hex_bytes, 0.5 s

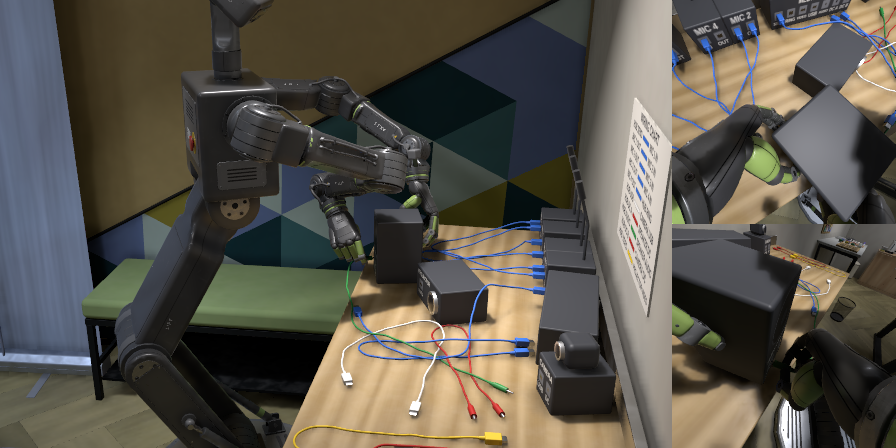R 70 767 1790, 42 91 0, 4 -2 -100, 0, tips 16 39 105, 18 58 108, 6 44 64, -10 41 58, -21 41 53. L 177 702 1813, -54 78 -31, -83 -44 34, 64, tips 14 -9 124, 24 -89 125, 7 -86 125, -10 -40 64, -22 -39 58. Base. Camera 794, 0 35 94, 100 0 0

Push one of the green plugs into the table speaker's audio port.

85D7FD81E7FB7F2831FF88008008007FC8037ED80080D7ED7F48097FB7FC80B7E97F17F681680080080078C800800800800800800800800800800800800800800800800800800
